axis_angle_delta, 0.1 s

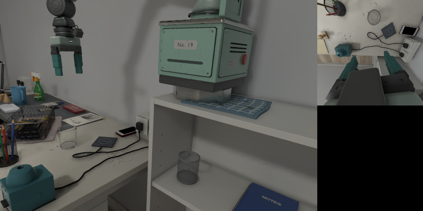R 418 258 360, -6 -2 -100, 23 -97 0, 80. Camera -335 629 462, 62 -74 -27, -76 -65 5

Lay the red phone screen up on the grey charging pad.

position: 0.5 -4.6 -3.7; rotation: -0.08 0.25 0.97 12.9
